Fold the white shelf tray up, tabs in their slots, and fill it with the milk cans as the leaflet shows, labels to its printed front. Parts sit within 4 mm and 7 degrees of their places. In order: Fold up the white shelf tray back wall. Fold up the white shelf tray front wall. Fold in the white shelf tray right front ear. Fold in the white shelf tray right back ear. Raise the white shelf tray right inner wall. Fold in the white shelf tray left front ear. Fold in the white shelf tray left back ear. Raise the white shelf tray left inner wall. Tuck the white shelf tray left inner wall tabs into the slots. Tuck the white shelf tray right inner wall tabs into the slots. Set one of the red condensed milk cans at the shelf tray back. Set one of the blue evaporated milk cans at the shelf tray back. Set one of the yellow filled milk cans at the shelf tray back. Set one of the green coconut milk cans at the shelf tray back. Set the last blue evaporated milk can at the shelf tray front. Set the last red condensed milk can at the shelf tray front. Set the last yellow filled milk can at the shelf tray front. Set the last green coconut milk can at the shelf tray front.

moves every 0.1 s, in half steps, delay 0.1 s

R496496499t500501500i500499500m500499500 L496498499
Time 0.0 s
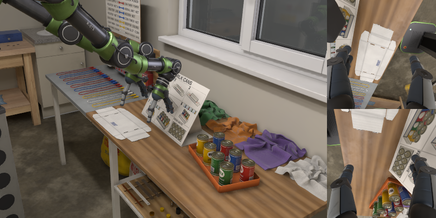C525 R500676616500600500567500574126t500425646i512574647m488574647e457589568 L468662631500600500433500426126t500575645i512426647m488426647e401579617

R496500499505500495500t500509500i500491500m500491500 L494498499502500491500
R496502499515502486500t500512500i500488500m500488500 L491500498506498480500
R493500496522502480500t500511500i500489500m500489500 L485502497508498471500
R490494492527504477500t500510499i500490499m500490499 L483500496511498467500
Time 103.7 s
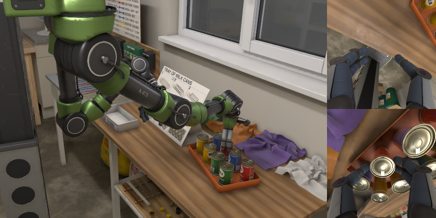C525 R573689575500600500470500404050t500466645i512533646m488533647e508616498 L493664577500600500583500443059t500539645i512463646m488463646e414651547

hold
Rt500503500i500498500m500497500
Rt500509498i500492498m500491498
Rt500516496i500487497m500486497
R497484497t500517495i500486497m500486497
R498458499t500518495i500485497m500486497
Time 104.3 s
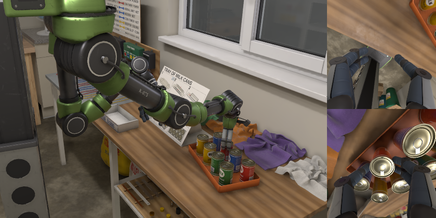C525 R573689575500600500470500404046t500468645i512532646m488532646e508616497 L493664577500600500583500444059t500539645i512463646m488463646e414651547

R500424498 L515500494500504500500
R500392498 L544504486500508500500
R497372486500498500500 L579508477500514500500
R494366466500494500500 L610512472500518500500
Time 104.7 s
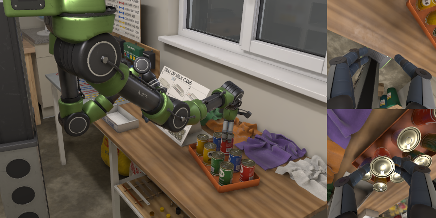C525 R573674575500600501471501404046t500469645i512532646m488532646e507618496 L499664575500600500580500440059t500539645i512463646m488463646e418651549

R486390431498490500500 L632514467500520500500
R478432390498486500500 L645514462500520500500
R472470357498482500500 L650514458500520498500
R468492337500482502500 L652514458501518498500
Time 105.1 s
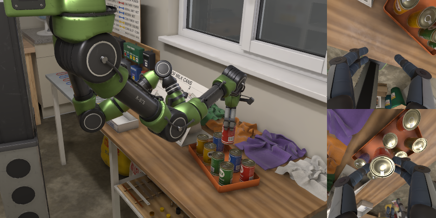C525 R571661560501600500477500403046t500469645i512532646m488532646e504627487 L522667570499600500573500432059t500539645i512463646m488463646e436649555

R467498333500482502500 L653516460501516498500
R467500333500482502500 L653516460500514498500
R467502335498484500500 L653516462500512498500
R467502335498484500500 L653516462500512498500
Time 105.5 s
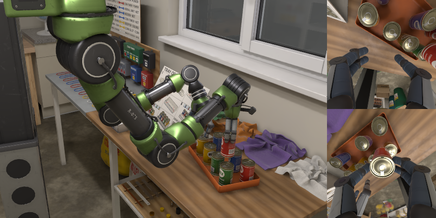C525 R566661533501600501487501401046t500469645i512532646m488532646e496638471 L547670563499600500567501425059t500539645i512463646m488463646e456642558

R465502336498486500500 L648514465500510498500
R467502335499488502500 L636512466500508498500
R467502341499492502500 L614510471500506498500
R469502353 L591508476
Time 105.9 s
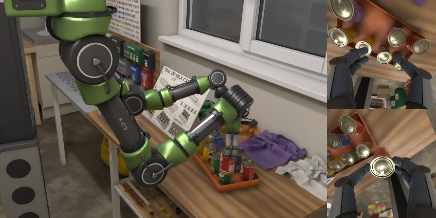C525 R561661506500600501494501400046t500469645i512532647m488532646e488645458 L571673557499600500563501422059t500539645i512463646m488463646e476630558

R472500373498496500500 L564506485501504496500
R478500396
R483500428
R489500462
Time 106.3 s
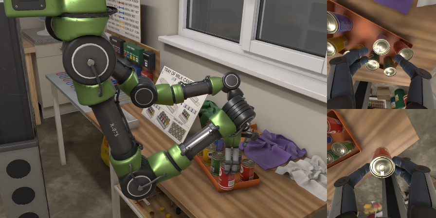C525 R557661488500600500495500400046t500469645i512532647m488532646e482647452 L579674555500600500561500421059t500539645i512463646m488463646e482624557

R494498485
hold
hold
L498498500
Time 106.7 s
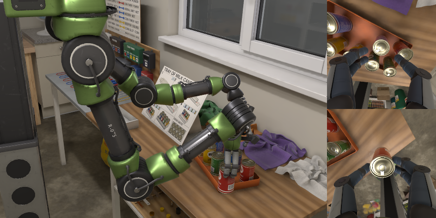C525 R556661486500600500495500400046t500469645i512532646m488532646e482647451 L579674556500600500561500421059t500539645i512463646m488463646e482624557

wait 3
R498496500
hold
hold
L498512500
L498528499
L498542499
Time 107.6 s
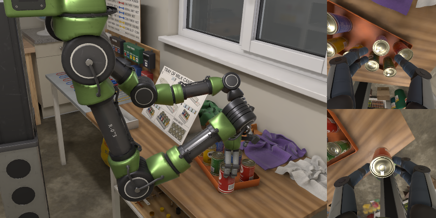C525 R557661486500600500495500400046t500469645i512532646m488532646e482647451 L579675556500600500561500421059t500539645i512463646m488463646e482624557

L497550497
L500552498
L498550499500502500500
L498542500
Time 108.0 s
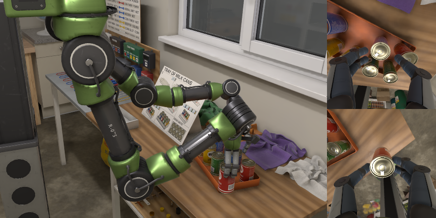C525 R557661486500600500495500400046t500469645i512532646m488532646e482647451 L580683555500600500561500421059t500539645i512463646m488463646e483623557

L496534501
L496522501
hold
hold
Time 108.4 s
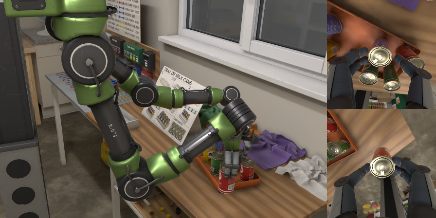C525 R557661486500600500495500400046t500469645i512532646m488532646e482647451 L580689555500600500561500420059t500539645i512463646m488463646e483623557

hold
hold
Lt500492500i500508500m500508500
Lt500498500i500501500m500501500
Lt500492499i500506499m500506499
